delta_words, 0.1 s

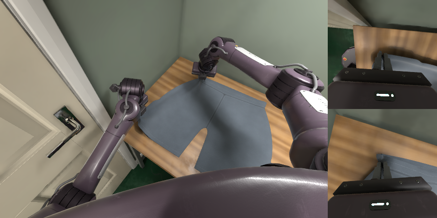R 201 639 611, 9 92 38, 98 0 -22, 6. L -122 610 354, -9 99 10, 57 -3 82, 6. Base. Head -14 57. Camera 1493, 0 84 54, 100 0 0

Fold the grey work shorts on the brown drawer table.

R right 3 up 7 near 2 tipaway 0 open 1 L right 8 up 18 near 5 tipaway 1 open 2 B500500500 E500500
